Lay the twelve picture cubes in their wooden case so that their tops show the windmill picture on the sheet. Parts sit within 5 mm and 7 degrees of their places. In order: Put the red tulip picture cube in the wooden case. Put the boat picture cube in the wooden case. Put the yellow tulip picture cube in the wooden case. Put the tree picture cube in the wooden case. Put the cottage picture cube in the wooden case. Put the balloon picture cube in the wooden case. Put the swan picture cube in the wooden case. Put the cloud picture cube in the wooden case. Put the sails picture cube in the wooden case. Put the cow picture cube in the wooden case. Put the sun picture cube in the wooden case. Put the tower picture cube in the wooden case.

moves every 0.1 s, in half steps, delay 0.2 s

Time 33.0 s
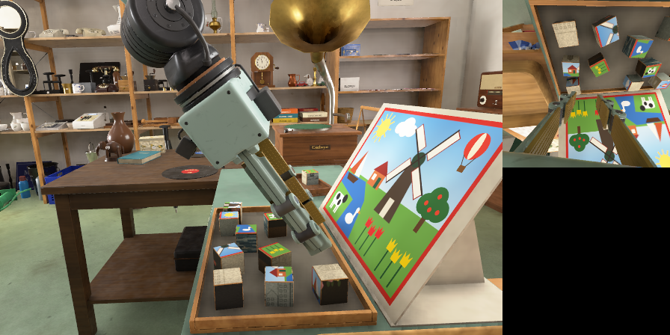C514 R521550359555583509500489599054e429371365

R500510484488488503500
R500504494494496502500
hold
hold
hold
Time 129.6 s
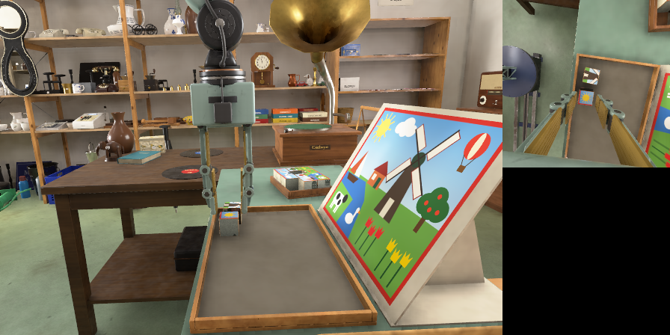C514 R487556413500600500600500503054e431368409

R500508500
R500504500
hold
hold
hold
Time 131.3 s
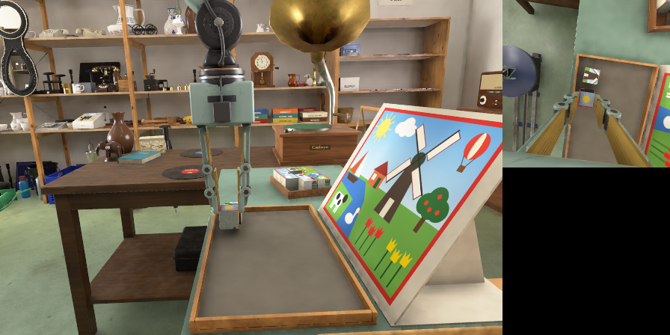C514 R487551413501600500600499503039e426363409

R558434584501492498500
R570460599501490498500
R573474605501488498500
R577490610503488495500
R576502608503488497500
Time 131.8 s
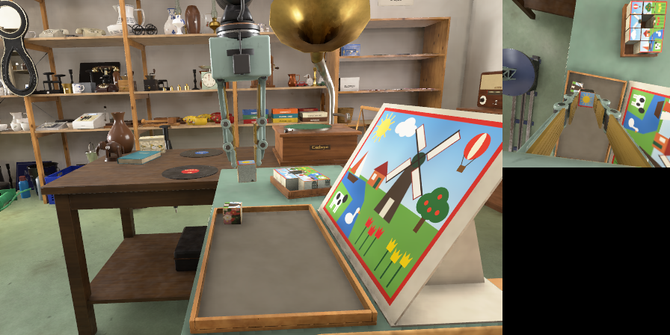C514 R500532432503600500599497510039e422360421

R573512605503490497500
R570522601503492497500
R567534596503492497500
R562546587503494497500
R549552568502496499500
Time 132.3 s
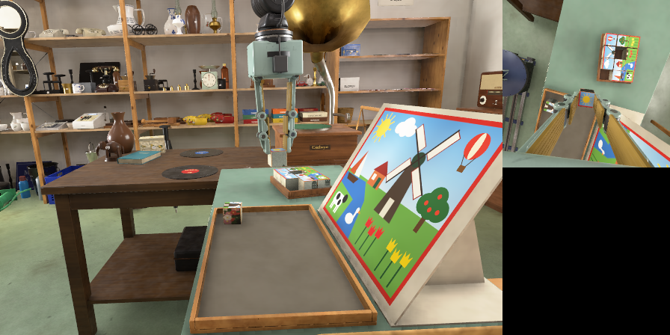C514 R520534459502600500598498519039e433375436

R533548547502496499500
R520538528502498499500
R510526514
R503514505
hold
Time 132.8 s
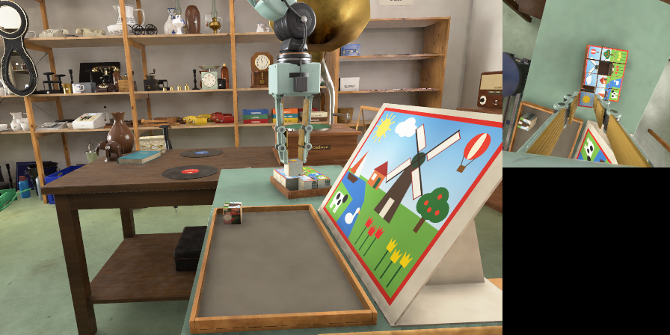C514 R529545473500600499598501522039e441389444

hold
R500500500
hold
hold
R500502500
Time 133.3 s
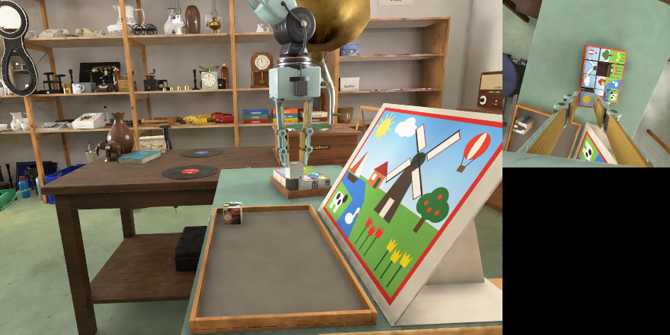C514 R530546474501600500598499522039e441389444

R501506502
R501508502502500501500
R500510500
R500510500
R500512500
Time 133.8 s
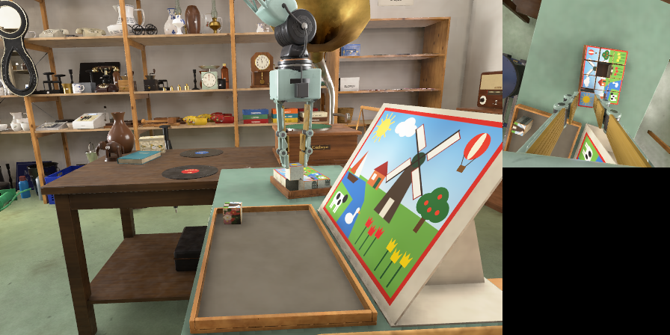C514 R530548474500600501598500522039e442390444

R500512500
R500512500
R499512502
R499512504
R501510504
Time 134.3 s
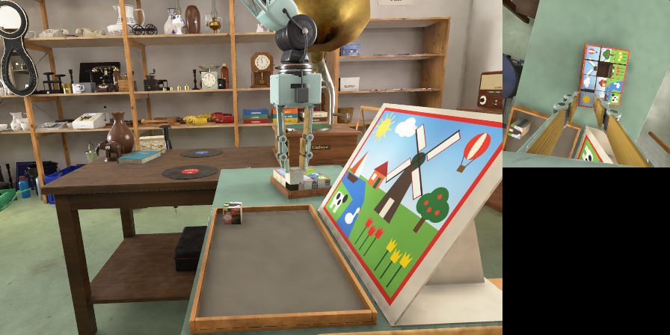C514 R530551474500600501598500522039e443392444

R501510502
R500512500
R500512500
R500510500
R500510500
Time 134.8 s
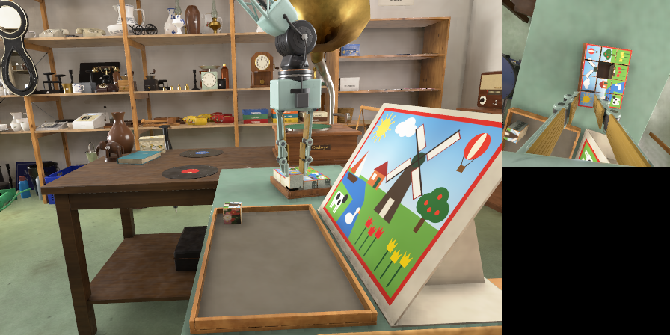C514 R530554475500600501598500522039e444394445

R499512498
R499510498
R499506498
R500504500
hold
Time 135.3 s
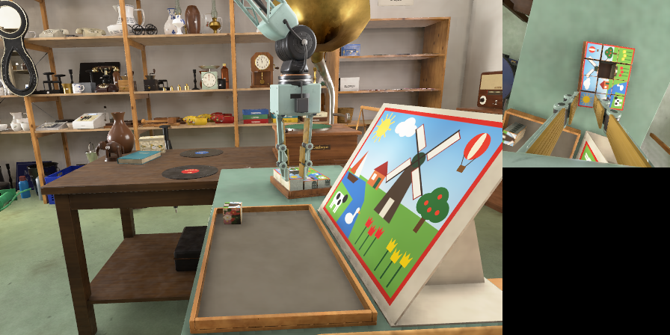C514 R530556474500600501598500522039e445395445

hold
hold
R500500500500500500510
R500500500500500500508
hold
hold
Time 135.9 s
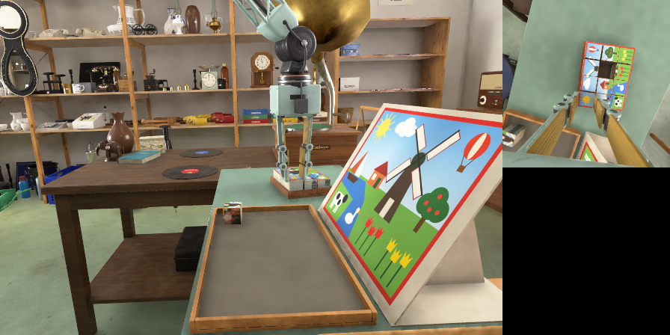C514 R530557474500600501598500522042e445395445

R497494495
R488484487499502498500
R476476473499504498500
R462474458499506498500
R453480446500508500500
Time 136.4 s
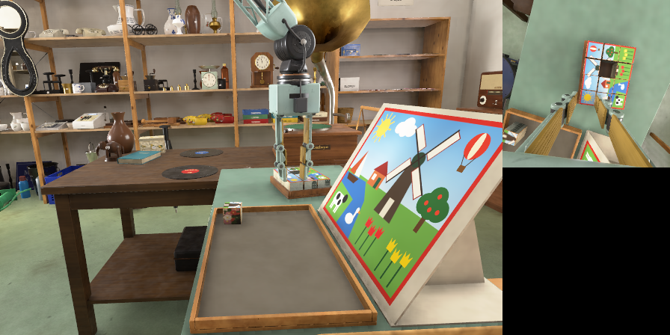C514 R528555472501600501598499521047e443391443

R444482438500510500500
R439486434499510502500
R435488428499510504500
R435492428499512504500
R434496424499512504500
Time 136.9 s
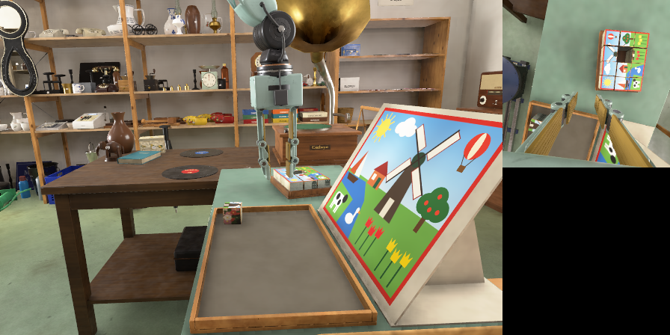C514 R514550457503600501599497513047e435376433

R430500423497512505500
R429504420497512505500
R433510427497512505500
R446514438497512505500
R462516458497510505500
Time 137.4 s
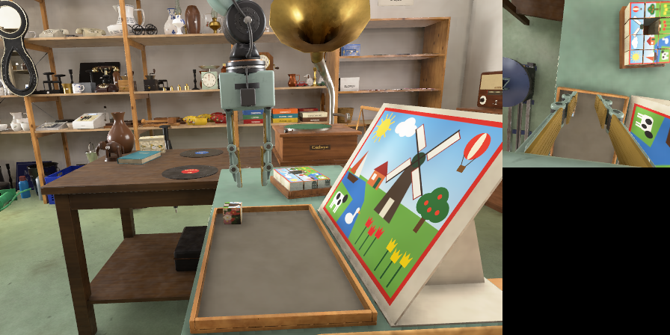C514 R496550436502600501600498502047e429367421

R479514475
R491508488
R497504497
hold
hold
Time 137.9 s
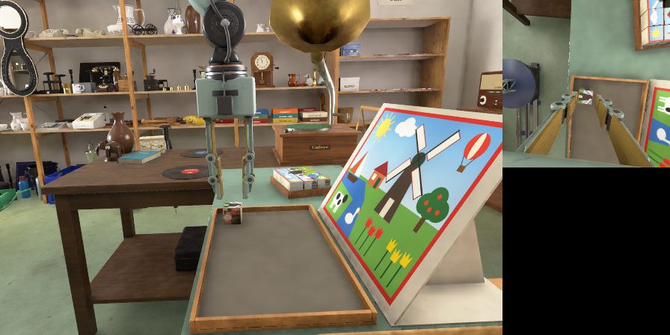C514 R488553428501600501600499496047e429366418

hold
hold
R498510501500502500507
R496518501
R498520501
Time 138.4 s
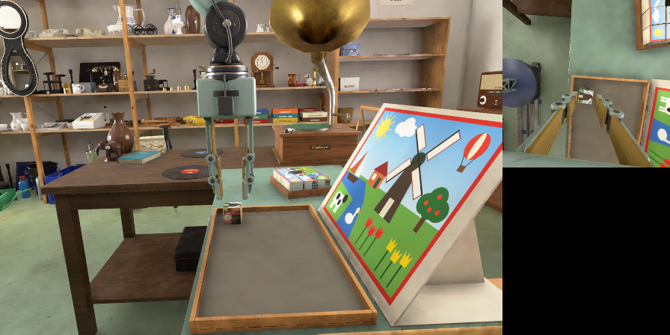C514 R488554428500600500600500496047e429367418

R500518500
R500516500
R500514500
R500508500
R500504500
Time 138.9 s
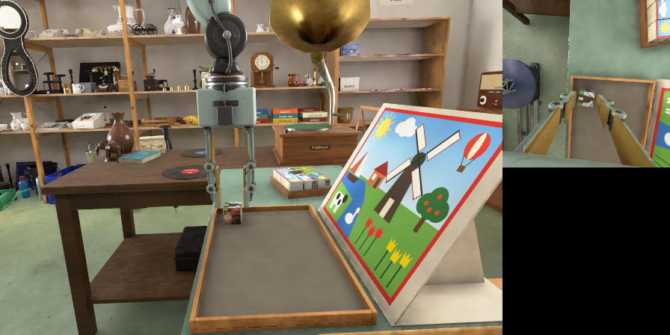C514 R488558428500600500600500495054e432370419

hold
hold
R500502500500500500460
R500500500500500500460
R500500500500500500460
hold
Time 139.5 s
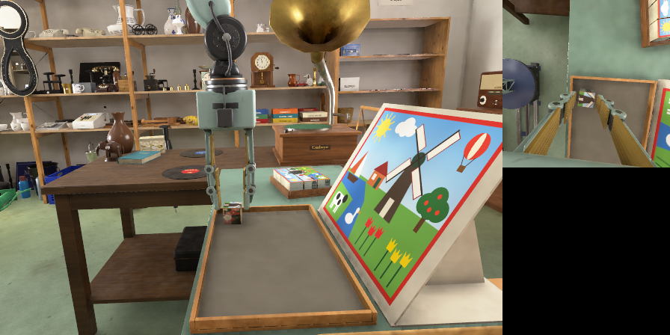C514 R488559428500600500600500495054e433370419

R500500500500500500460
R500500500500500500490
R500490500500502500490
R501470502500506500490
R507460511498520501500
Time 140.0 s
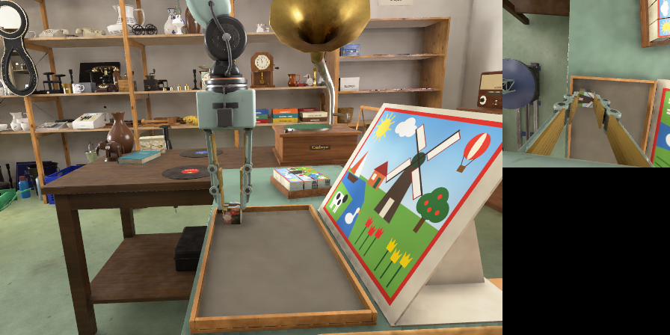C514 R488558428500600500600500495039e432370419

R517466524499542502500
R526480536499556502500
R532484543501562502500
R536484550500562500500
R537486554500562500500
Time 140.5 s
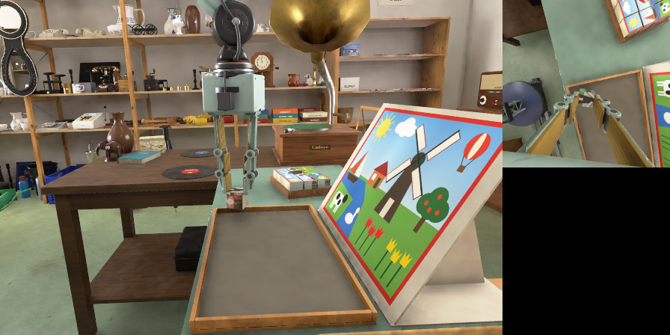C514 R493550435499600499590501457039e429368423

R538486556501562498500
R540486558501562498500
R540488558501562498500
R541492560501562498500
R541492560501562498500
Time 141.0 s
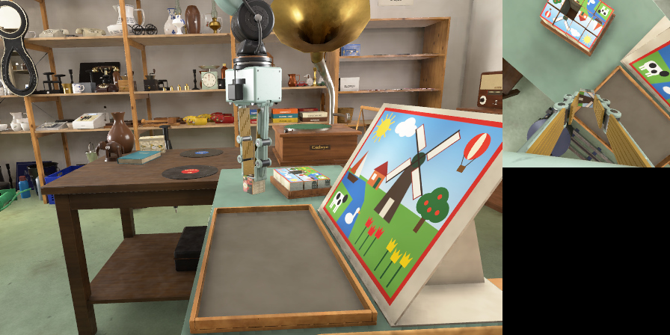C514 R503547450498600499551500414039e431372431

R543490561501564496500
R543492561501564498500
R541494561501564498500
R543496561503564497500
R541494561503564495500
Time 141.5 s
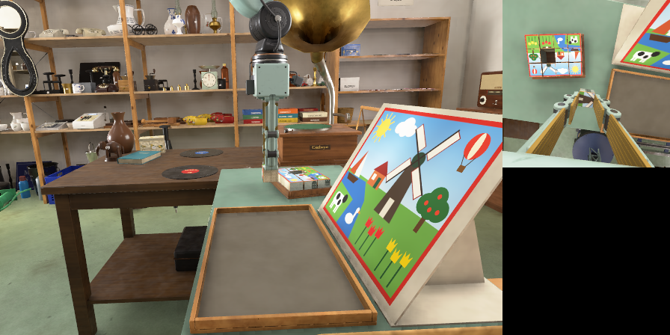C514 R514544466499600499493499400039e434378440

R540498558501562496500
R541498560501562498500
R540500558501564498500
R540502556503566497500
R538504556503566497500
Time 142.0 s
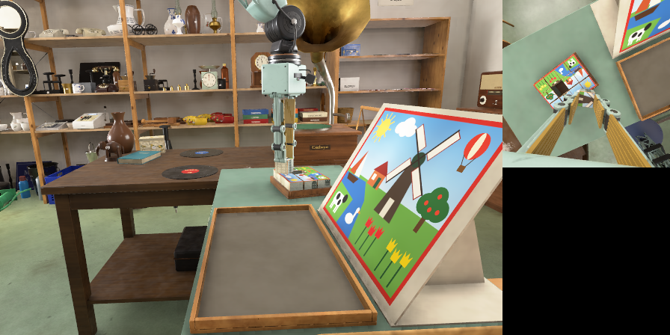C514 R525543482499600499438499422039e438387449

R537506552503564497500
R530508544501558498500
R525510533501548498500
R516510523501536498500
R508508514501522498500
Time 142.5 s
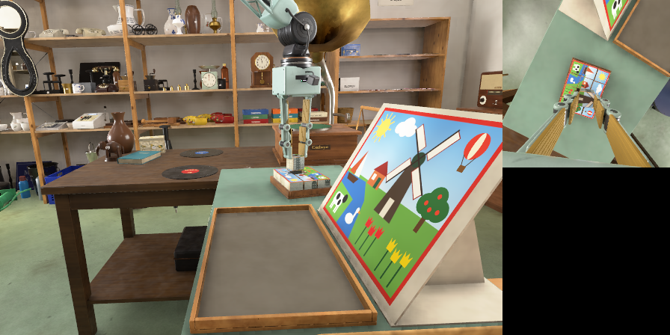C514 R534545495499600499406499467039e443398456

R504502507502512499500
hold
hold
hold
hold
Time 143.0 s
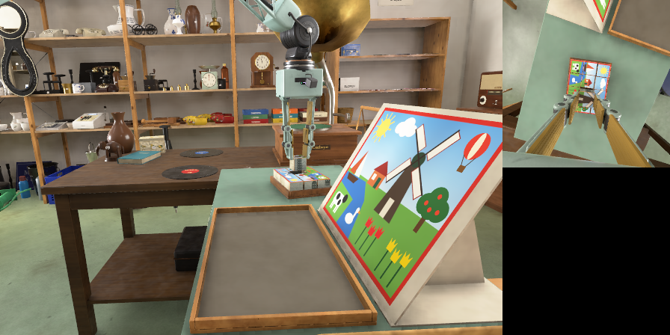C514 R536546497500600500402500478039e443399456

hold
R500502500
R498504501498500499500
R498508501496500499500
R500510500
R502512499
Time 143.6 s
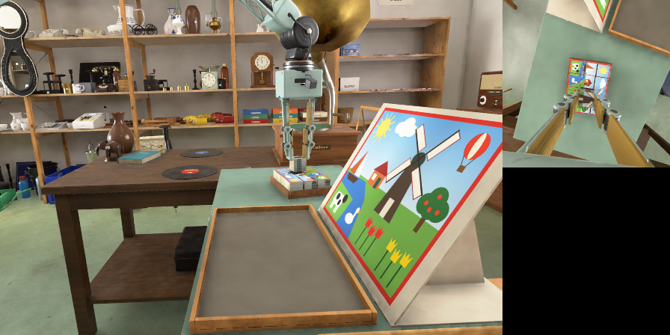C514 R535547497500600499402500478039e443400457

R500512500
R500512500
R499512498
R499510498
R500510500
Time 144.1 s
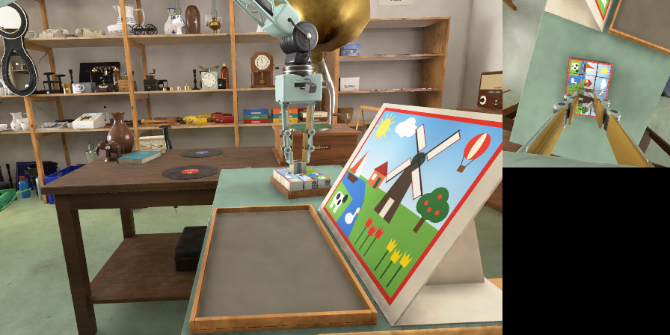C514 R535550497500600498402500478039e444402458

R500510500
R500512500
R500510500
R500512500
R500512500
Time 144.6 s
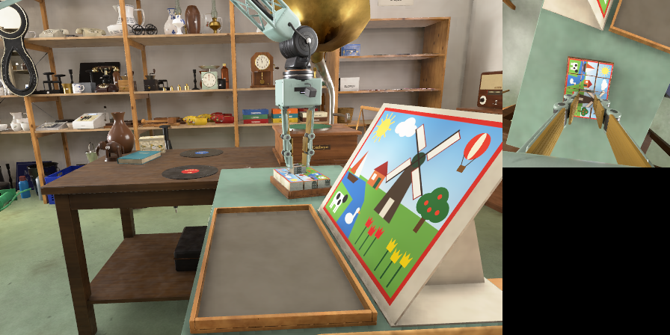C514 R535553497500600498402500478039e445403458

R500512500
R500510500
R500508500
R500506500
hold
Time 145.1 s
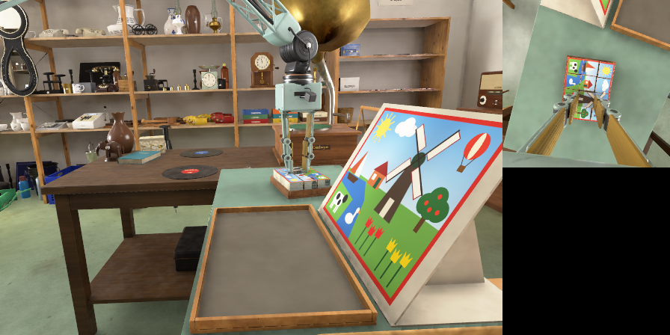C514 R535556497500600498402500478039e446405459

hold
hold
R500500500500500500515
hold
hold
hold
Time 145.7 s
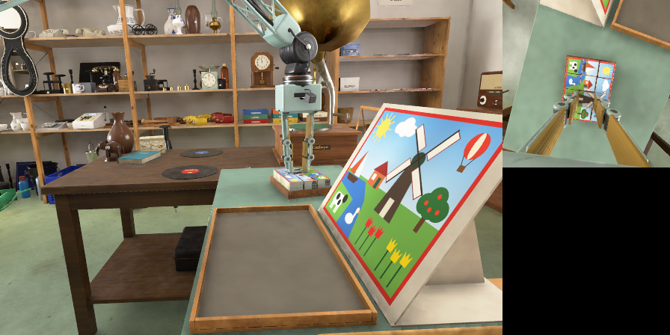C514 R535557497500600498402500478039e446405459

hold
hold
R500496500
R499482498502500499500
R497464497501500498500
R491454490504500493500
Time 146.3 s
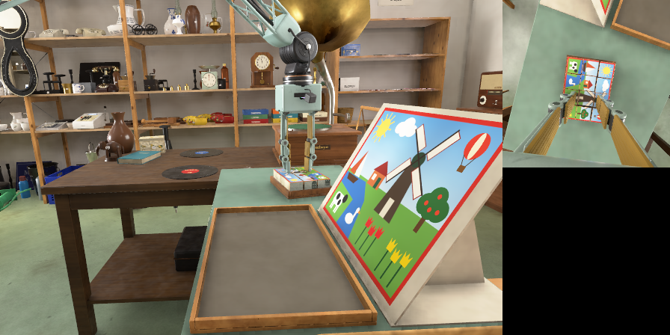C514 R535556497500600499402500478054e445404458

R487454483505502488500
R482456472505502488500
R479458468505502488500
R476460463505502488500
R475460459504504491500
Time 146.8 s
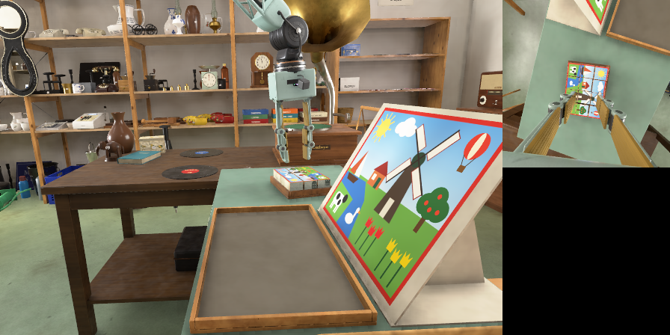C514 R532545492509600503403509479054e437387452

R474464457504504491500
R472468456504504491500
R469470452503504489500
R469470452503504489500
R470472450506504490500
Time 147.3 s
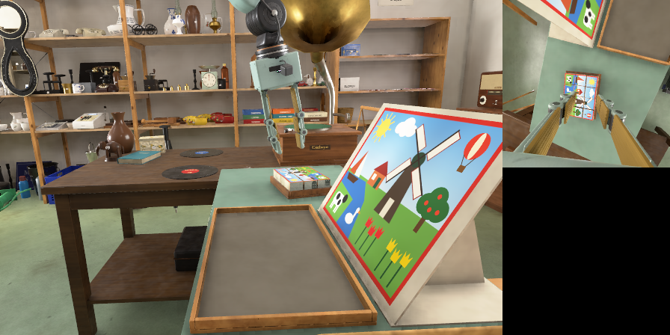C514 R525535481521598507404522483054e426370443

R470472450506504490500
R471476454503504489500
R473478460501504489500
R480484470502504491500
R487488481503504495500
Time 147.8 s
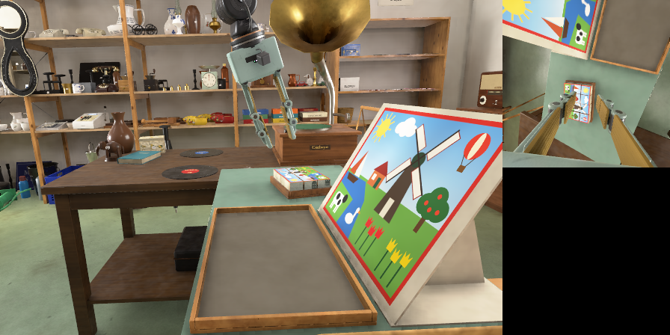C514 R517528468533594511407534488054e416358434

R494494491499502498500
hold
hold
hold
R500500500
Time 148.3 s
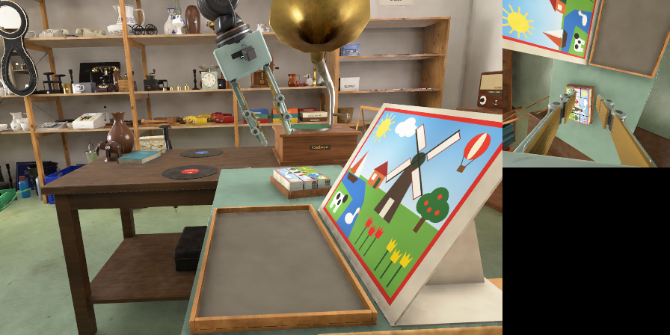C514 R514526464537592511408538490054e413355432

hold
hold
hold
hold
hold
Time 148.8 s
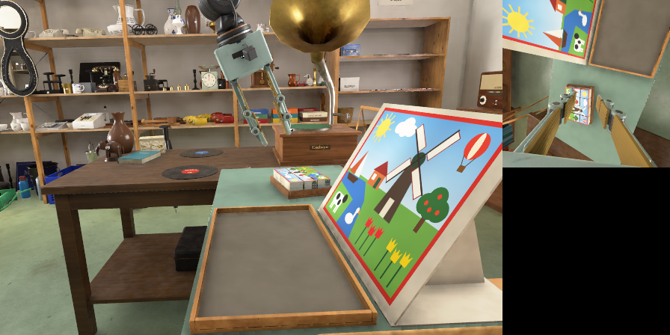C514 R515526464537592511408538490054e413355432

hold
hold
hold
hold
hold
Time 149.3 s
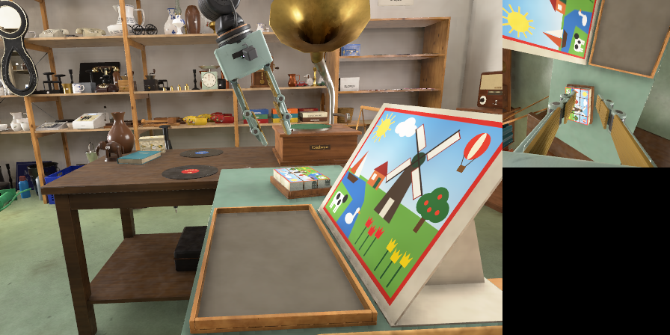C514 R515526464537592511408538490054e413355432

done
